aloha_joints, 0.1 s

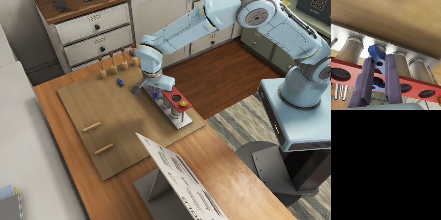R joints -12 45 -20 85 1 61 89, 645 5 992, 1 0 -100, 88 -47 1, 17. Torso joints 580. Camera 640 693 1703, -4 -64 -76, -100 7 -2
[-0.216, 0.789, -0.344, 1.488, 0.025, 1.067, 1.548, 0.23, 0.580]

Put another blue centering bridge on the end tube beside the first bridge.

[-0.207, 0.711, -0.288, 1.574, -0.040, 1.043, 1.361, 0.14, 0.580]
